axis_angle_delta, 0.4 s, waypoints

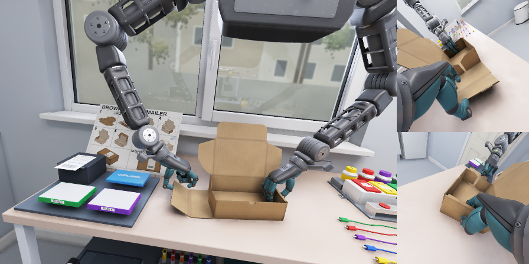R -33 -124 848, -10 -3 -99, -14 99 -1, 4, tips 20 57 112, 25 75 125, 3 76 131, -14 76 123. L -67 230 861, 2 -12 -99, -17 98 -12, 30, tips 16 -15 107, 16 -78 107, 6 -43 74, -10 -40 66. Base. Camera -611 145 1230, 96 7 -27, 10 -99 9

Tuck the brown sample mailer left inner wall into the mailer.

right position: 0.1 -0.1 -0.5; rotation: -0.95 -0.20 -0.23 1.3; gripper: 0.0; thumb: 0.3 2.0 -1.5; index: -0.2 -1.5 -0.3; middle: 0.0 -0.8 -0.1; ring: 0.0 -0.6 -0.1
left position: 0.0 0.8 1.0; rotation: -0.91 -0.42 0.07 0.7; gripper: 2.5; thumb: -0.1 -0.5 -0.2; index: 0.1 0.0 0.0; middle: 0.0 0.0 -0.1; ring: 0.0 0.0 -0.1
base: 0.0 0.0 0.0
